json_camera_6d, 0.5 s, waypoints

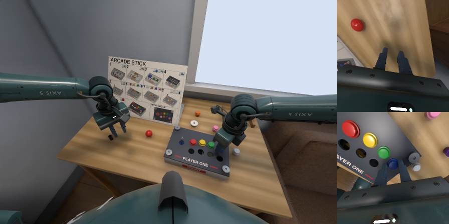R 207 138 495, 0 72 69, 76 -44 47, 27. L -201 81 523, 1 72 69, -78 43 -45, 27. Base. Camera 513, 0 -72 -69
{"right": {"position": [0.207, 0.138, 0.495], "rotation": [-0.644, -0.531, 0.551, 0.765, -0.445, 0.466], "gripper": 0.027}, "left": {"position": [-0.201, 0.081, 0.523], "rotation": [0.622, 0.538, -0.568, -0.783, 0.433, -0.446], "gripper": 0.027}, "base": [0.000, 0.000, 0.000]}

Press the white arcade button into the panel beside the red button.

{"right": {"position": [0.214, 0.123, 0.481], "rotation": [-0.644, -0.530, 0.552, 0.765, -0.444, 0.466], "gripper": 0.027}, "left": {"position": [-0.201, 0.082, 0.524], "rotation": [0.622, 0.538, -0.569, -0.783, 0.433, -0.446], "gripper": 0.027}, "base": [0.000, 0.000, 0.000]}
